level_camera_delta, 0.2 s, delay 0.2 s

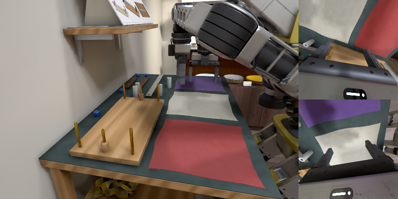R 242 258 826, 0 100 0, 97 0 -23, 101. L 108 189 650, 0 100 0, -8 0 -100, 101. Base. Camera 342, -1 39 92, 100 3 0

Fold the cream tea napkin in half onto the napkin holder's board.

R500506500500500500491 L522513496500470500491
